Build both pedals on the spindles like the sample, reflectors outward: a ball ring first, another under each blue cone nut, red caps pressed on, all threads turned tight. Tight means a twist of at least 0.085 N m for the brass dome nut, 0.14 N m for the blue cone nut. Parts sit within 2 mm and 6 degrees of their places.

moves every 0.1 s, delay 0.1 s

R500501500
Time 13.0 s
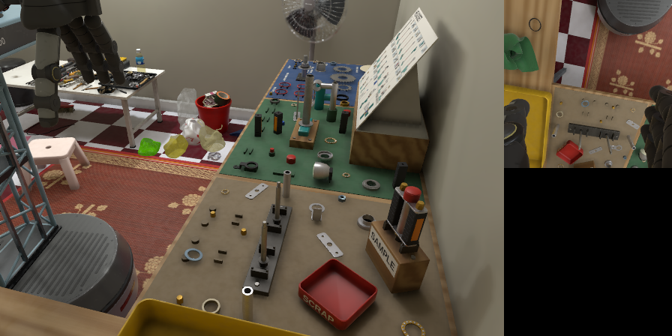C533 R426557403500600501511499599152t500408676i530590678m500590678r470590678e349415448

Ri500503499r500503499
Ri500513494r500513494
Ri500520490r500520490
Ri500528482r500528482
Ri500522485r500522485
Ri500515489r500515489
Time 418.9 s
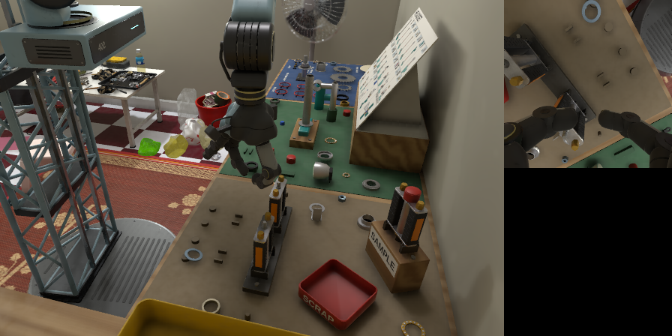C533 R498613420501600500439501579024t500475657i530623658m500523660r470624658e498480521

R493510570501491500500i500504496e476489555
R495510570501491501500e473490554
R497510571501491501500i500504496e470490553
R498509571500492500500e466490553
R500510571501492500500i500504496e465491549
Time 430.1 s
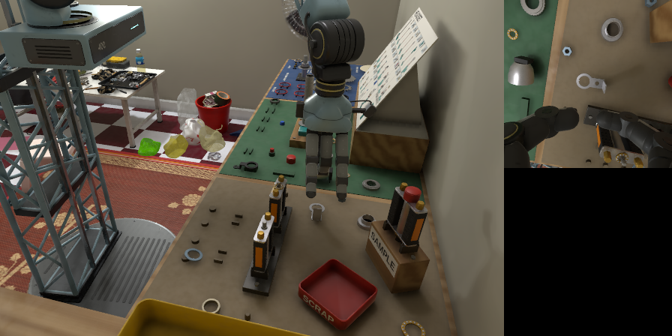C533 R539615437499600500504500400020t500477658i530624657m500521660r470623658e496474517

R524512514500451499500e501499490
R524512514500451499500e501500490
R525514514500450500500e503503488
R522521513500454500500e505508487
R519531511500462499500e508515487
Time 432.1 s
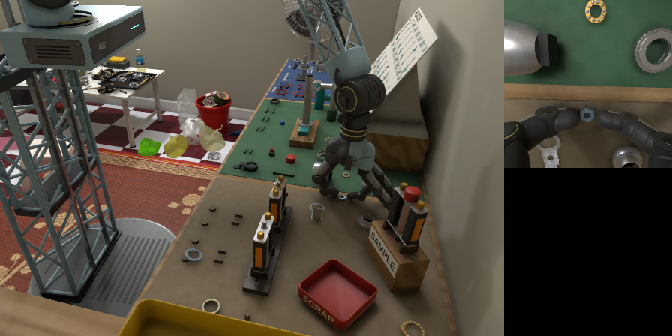C533 R556646447500600500596500473020t500477658i530624657m500521660r470623658e504492504

Rt500505500m500495500
hold
Rt500504500m500495500
Rt500499500m500499500
Rt500500499i500498502m500497498r500500499
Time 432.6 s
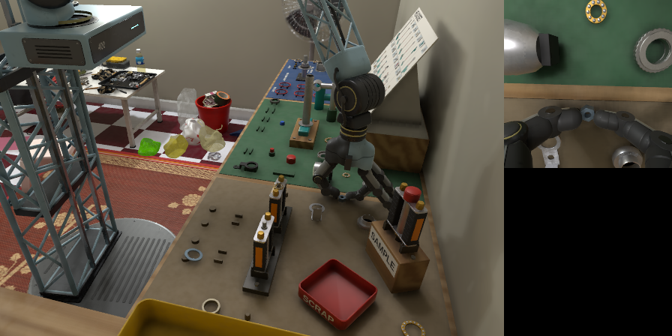C533 R556645447500600500596500473013t500481658i530624657m500517661r470623658e504491504

Rt500502498i500493506m500494497r500496504
Rr500492507
Rt500504498i500492506r500492507
Ri500492506r500492506
Ri500492506r500493505
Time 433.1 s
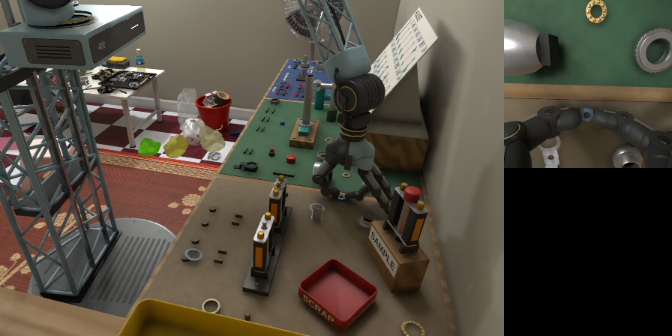C533 R556645447500600500596500473013t500480658i530618663m500516660r470616665e504491504

Ri500492505m500494497
Ri500492505r500498501
R499500500i500492505r500499501
R499492498501499500500i500492505
R498482496501497500500i500492504
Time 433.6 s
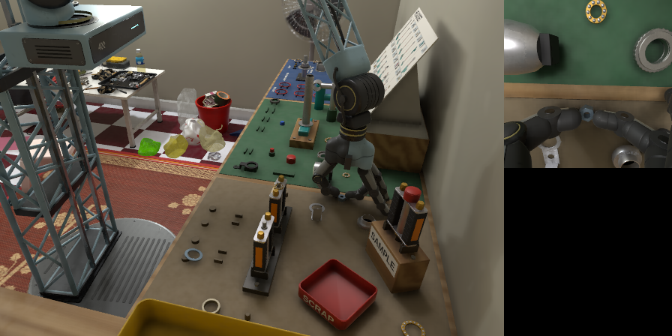C533 R556645447500600500596500473013t500480658i530605672m500516660r470607671e503491504

R495472488500492500500e493477496
R490466479500487501500e491472491
R484463469500480501500i500496502r500501499e488465479
R476463462500475500500e485460470
R466465462500473500500
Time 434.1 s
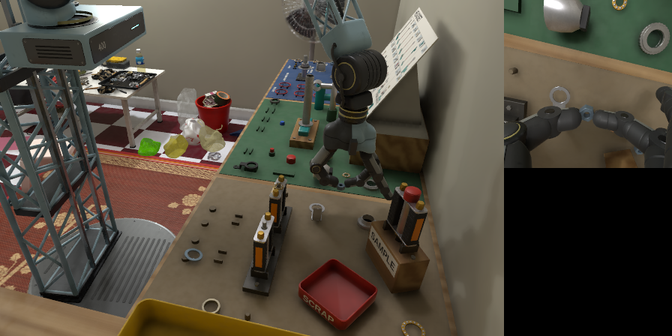C533 R551628437500600500600500497013t500480658i530596676m500516660r470606672e499478499

R458467467500473501500
R452469473500475501500
R448472479500477501500e472457476
R450478483500480500500e473463480
R457485487500484501500e476471482
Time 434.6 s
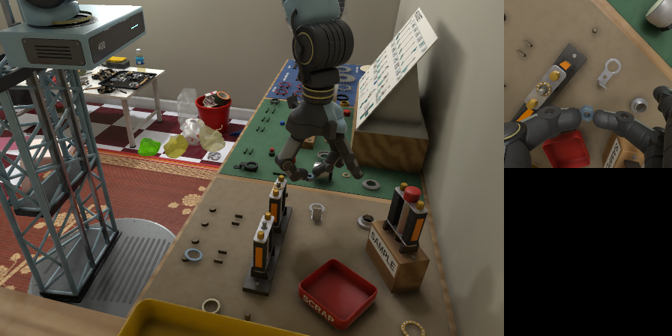C533 R530613423501600500592499539013t500480658i530594677m500516660r470603673e487455482

R469495491500489501500e485483486
R481503494500493501500
R491505497
hold
hold
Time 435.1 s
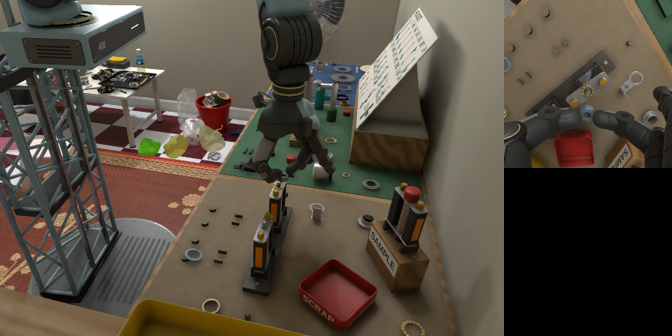C533 R515610419501600500583499556013t500480658i530594677m500516660r470603673e480446475

hold
R497505506500500501500
R494508511499500501500
R495510510
R497510506
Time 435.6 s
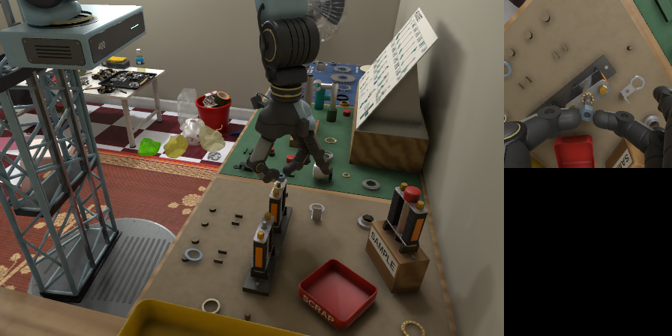C533 R514611421499600499583501555013t500480658i530594677m500516660r470603673e480447476

R498510501
R500508500
R501506500
R500506500500502500500
R500504500500515500500t500504498m500495498
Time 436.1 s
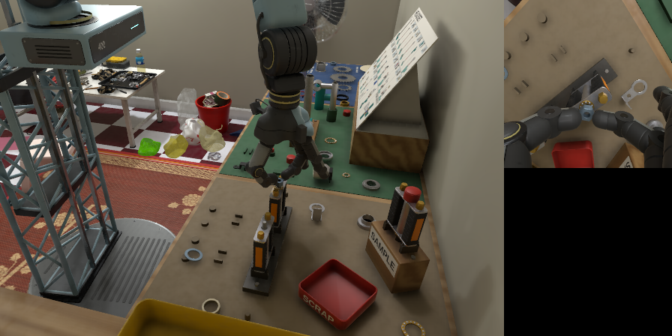C533 R513615422499600499583501555012t500480658i530594677m500515660r470603673e482449475

R500503500500530500500e508507517
R500503499500538500500
R500502499500539500500
R500502499500539500500e510511520
R500502499500539500500
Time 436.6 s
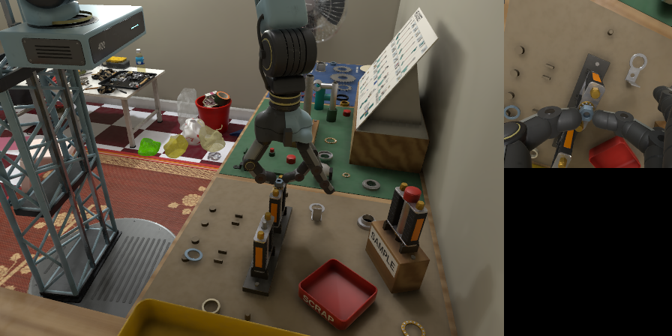C533 R513616422499600500600501502012t500480658i530594677m500515660r470603673e485452482

R500502499500539500500
R499502499500539500500
R499502499500539500500e508513519
R499502499500539500500
R499502499500539500500
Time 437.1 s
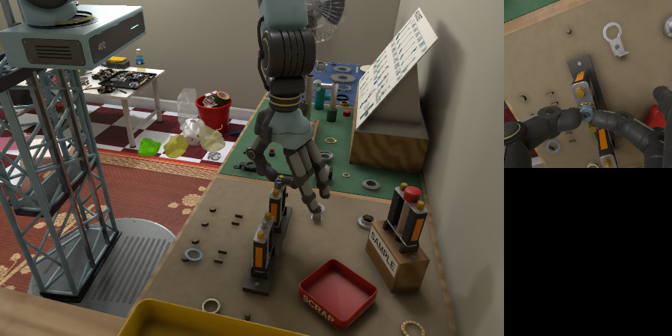C533 R513616421499600501576501435012t500480658i530594677m500515660r470603673e490458491

R499503499500536500500
R499502499500523501500
hold
R500502500500501500500
hold
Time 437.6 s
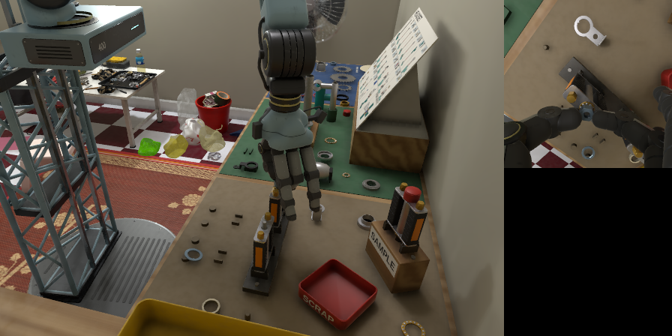C533 R513616421499600501543502410012t500480658i530594677m500515660r470603673e492462496

hold
R500502500500498500500t500503499m500496499r500504498
R500502500500493500500t500501500m500499500r500501499e500500501
R500503500500478500500t500499500m500501500r500499500
R500503500500463500500r500499501
